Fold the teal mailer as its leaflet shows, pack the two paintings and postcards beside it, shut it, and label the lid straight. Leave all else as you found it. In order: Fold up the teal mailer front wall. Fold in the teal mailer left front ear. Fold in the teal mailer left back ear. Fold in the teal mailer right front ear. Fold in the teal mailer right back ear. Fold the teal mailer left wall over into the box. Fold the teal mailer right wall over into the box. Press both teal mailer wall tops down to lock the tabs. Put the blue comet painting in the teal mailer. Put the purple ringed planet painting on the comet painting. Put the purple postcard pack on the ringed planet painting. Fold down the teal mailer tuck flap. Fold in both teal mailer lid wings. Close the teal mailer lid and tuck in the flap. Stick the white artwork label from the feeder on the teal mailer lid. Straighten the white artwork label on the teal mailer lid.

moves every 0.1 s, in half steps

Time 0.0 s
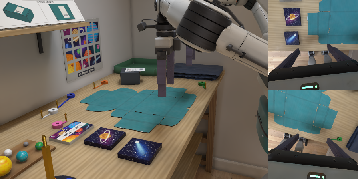C518 R562561535500600500528500596128e634496554 L527567452500600500528500596128e538511379

hold
R500496500 L500496500
R500482500e500482500 L500482500e500482500
R500466500e500464500 L500466500e500464500
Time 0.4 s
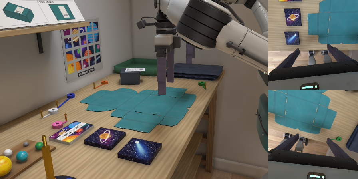C518 R562558535500600500528500596128e634495554 L527564452500600500528500596128e538509379

R500454500e500456500 L500454500e500456500
R500448500e501456498 L500448500e502456501
R500452500e501458498 L500452500e502456501
R501458498e500460500 L500458500e500460500
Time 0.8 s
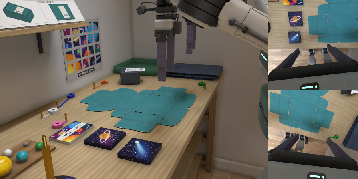C518 R562548535500600500528500596128e634485554 L527553452500600500528500596128e538499379

R500462500e500460500 L500462500e500460500
R500464500e500460500 L500464500e500462500
R500468500e499462502 L500468500e498464499
R500480500e499470504 L500480500e496472499
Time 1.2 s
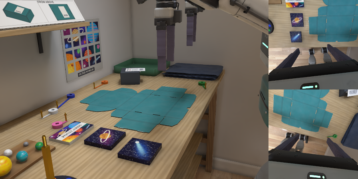C518 R562541535500600500528500596128e634476554 L527546452500600500528500596128e538491379

hold
hold
hold
L500498500
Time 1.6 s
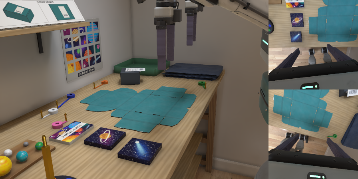C518 R562540535500600500528500596128e634475554 L527546452500600500528500596128e538489379

hold
B498500496
B491500486
B481500471
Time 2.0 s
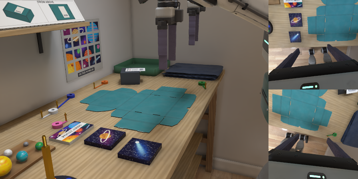C518 R564540536500600500530500596128e638474554 L528546454500600500530500595128e538489380

R506498502 B471501456
L506498502 B463502444
B457503436
R503500499 B455503431
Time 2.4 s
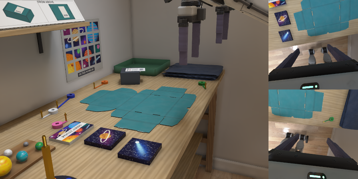C518 R602540541500600500547500588128e672475547 L551546467500600500547500588128e545489391

L500498500 B455503430
B456503433
B460502439
B467502449
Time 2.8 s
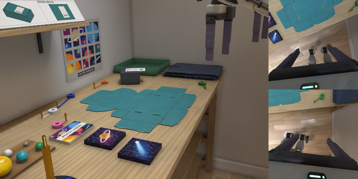C518 R638540539500600500562500578128e713475529 L574545476500600500562500578128e556489404

B475501461
R496500501 L496502499 B484500475
R496500501 B494500490
B506500497
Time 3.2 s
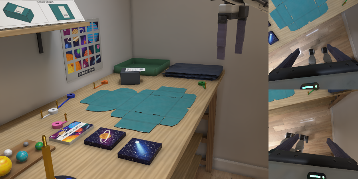C518 R654540536499600500568500573128e728475520 L585545478500600500569500573128e561489408

L496502501 B518500495
R497502503 B529500490
B539500485
B547499482
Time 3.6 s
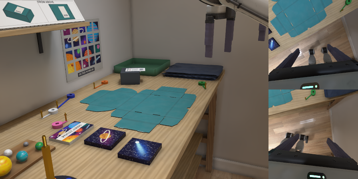C518 R649540544500600500570500571128e722475527 L579545488500600500571500571128e553489419

B554499479
B560498477
B563498476
B564499476
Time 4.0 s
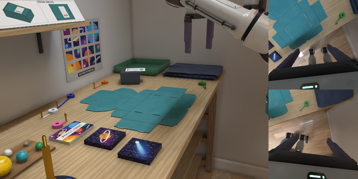C518 R638540567500600500576500565128e711475542 L564545517500600500576500565128e535489445

B563499477
B560499478
B554499480
B546499482
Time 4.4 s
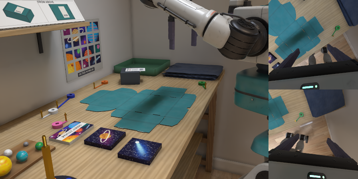C518 R630540587500600500580500560128e701475558 L553546542500600500580500560128e519489474

B537499486
B527500490
B516500494
B506500499
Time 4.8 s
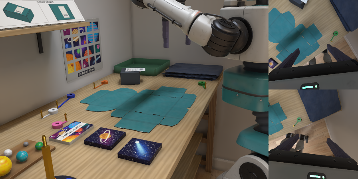C518 R627540596500600500582500558128e697475565 L549546553500600500582500558128e512489488

B500500509
B499500523
R496500499 L496500499 B499500537
B500500550
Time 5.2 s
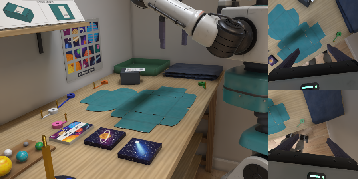C518 R617540595500600500576500565128e690475570 L542545545500600500576500564128e511489480

B501500559
B501500566
R497500501 B500500570
B500500572
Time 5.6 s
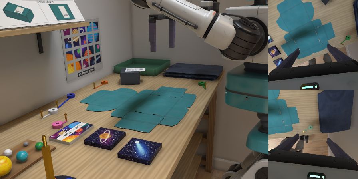C518 R591540591500600500561500579128e669474581 L529545527500600500562500579128e511489458

L501500498 B500500570
B500500565
B500500558
B500500548
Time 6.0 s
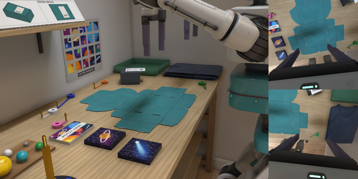C518 R568540583500600500545500589128e645474588 L519545508500600500545500589128e516489435

R502500501 B500500535
B500500521
R504500501 L501500503
hold
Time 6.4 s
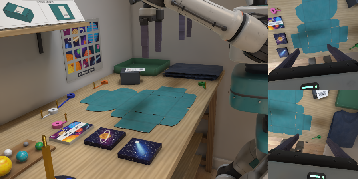C518 R563540580500600500540500592128e637474590 L518545502500600500540500592128e519489428

hold
hold
hold
hold
R503500503500502500500
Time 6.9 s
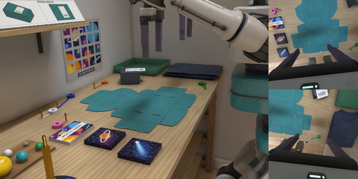C518 R563540580500600500540500591128e638475590 L518545503500600500540500591128e518489428

R507500511500504500500
R512498521501506503500
R518498532501510503500
R526498539499516504500e537510505
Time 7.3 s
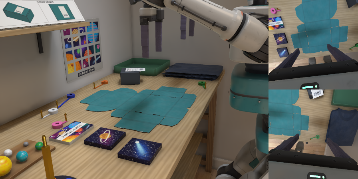C518 R566540585498600500546501589128e641476591 L518545503500600500540500591128e519489428

R533502546499518504500e545514505
R540504548499520504500e550524509
R544510550499522504500e553532512
R546518550496522505500e553538512
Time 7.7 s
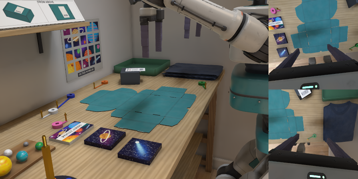C518 R575541596494600499560504580128e652482593 L518545503500600500540500591128e519490428

R547526546494522504500e552546514
R545534539492522504500e550556516
R542542532489520502500e545564516
R534550523487516502500e536570517
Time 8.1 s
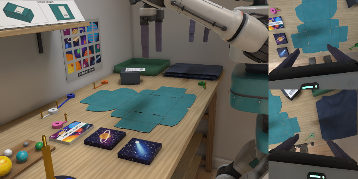C518 R584548603490599493570512570128e664495596 L518546502500600500540500591128e518490428

R526558511487514502500
R513562498487510502500e515580518
R501564485485504499500e500580519
R487564476485500499500e484578520
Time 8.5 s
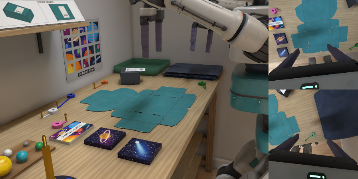C518 R587563603488597481575521563128e667512601 L518546502500600500540500591128e519490428

R475562468488496498500e474578520
R466554458492490497500e459574519 Le500500500
R458548451494486498500
R446540443498482499500e435560517
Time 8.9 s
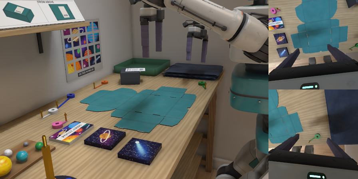C518 R579575593491596474570524567128e659528605 L518545503500600500540500591128e518490428

R447532445501480498500e430544513
R450522448505480498500e426528510
R450514450509480499500e423518507
R453508454511480500500e425510503
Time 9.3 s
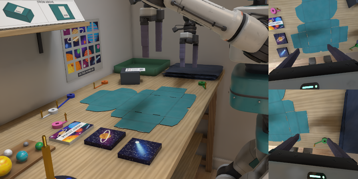C518 R568579583496597477561520577128e642536607 L518545503500600500540500591128e519490428

R458504457513480498500e434502502
R462500463515482499500e437494499
R466496469515484501500e442488496
R471496475515484501500e450484497
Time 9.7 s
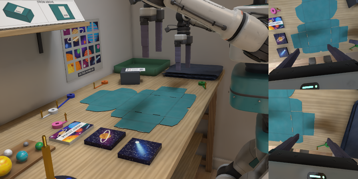C518 R560579575500599488549511586128e628535607 L518545503500600500540500591128e518489428

R475494481515488501500e453486494
R478492484513490500500e465482496
R483494488508492501500
R490496492506494500500
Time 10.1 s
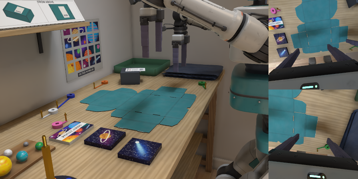C518 R555578571500600498541501591128e619531606 L518546502500600500540500591128e519490428

R495498496504496499500
hold
R498500499
hold
hold
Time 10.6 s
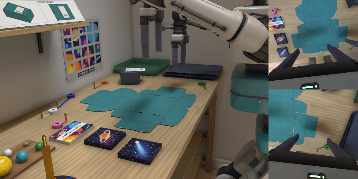C518 R554578571501600500540500592128e617531606 L518545503500600500540500591128e519490428

R476506472489500507460 L523526495500474500460
R450510444479500512460 L548550491500446500460
R441512432475500510460 L555560490500436500460
R441512432473500511500e472514488 L555558490500436500500e503494492
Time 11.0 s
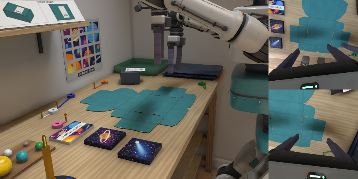C518 R547579563495599490540511591128e612534604 L524553501500600500515500599128e518490426

R441512434473500511460 L555558490501438498460e504492495
R442512435474500512460 L556556490501438498460
R441510434474500514460 L555558490501436498460
R442510437474502514460 L555558490501436498460
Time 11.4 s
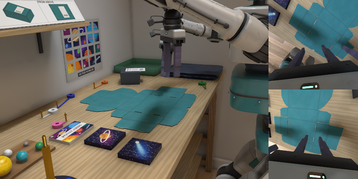C518 R534582549487595470538532587049e606539601 L536566499500600500468500595078e519489427

R446512438474502512461 L556558490500436500460
R447516441477500511500 L555558490500436500460e508488524
R454522450481500510500 L553560489501438498473e509490529
R462530457484500509500 L550564490501442498500
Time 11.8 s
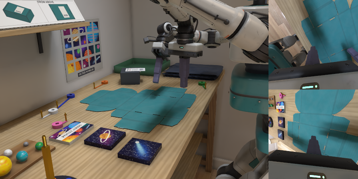C518 R521586534479585452534552578000e601545597 L550581496500600500423500564000e521487432

R473538467490500505500 L543566492500452500500
R484544479495500502500 L532564494500464500500
R492548487 L516564497501480498500
R494546492 L504558499501492498500
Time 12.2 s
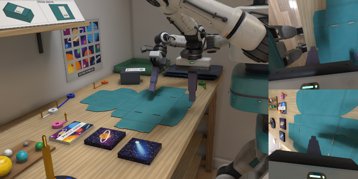C518 R516595529477582448533557575000e600551594 L557595495500600500409500541000e521489441

R498528495 L500534500
R500510500 L500510500
hold
hold
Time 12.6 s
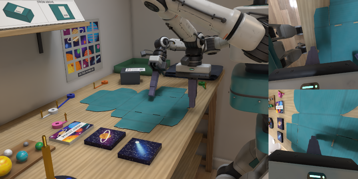C518 R516599528477582448533557575000e600553593 L557600495500600500408501540000e520492443

hold
hold
R502514501 L499512502
R504530501 L499522502e502506513
R508534503 L497522501
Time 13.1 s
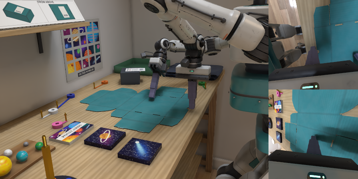C518 R516602528477582448533557575000e601554593 L557602495501600500409501540000e521493444

R510526501 L498518499
R512528502 L500514500
R516536502 L497510501
R516536502 L490506505
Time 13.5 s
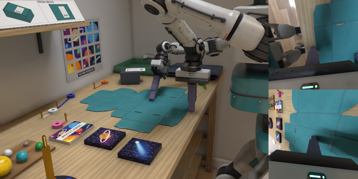C518 R517604528474581447531559575000e603555594 L557605495500600500408500540000e520494445

R516536502 L485502507
R516536502503500492500 L485498505
L488494504
L485486505501500503500
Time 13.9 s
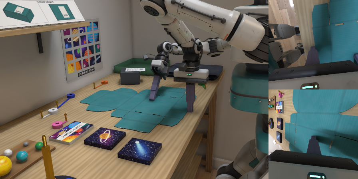C518 R517604528473580447530560574000e604556594 L556605495501600499409502541000e520495445

L485480507
L482472509
L479466512
L474464512
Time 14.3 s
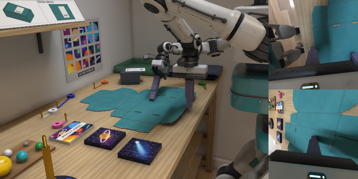C518 R517604529472580447531560574000e604556594 L554600496502600499409502541000e520493442

L474468512
L497490503
R517536500 L524518493
L524540492
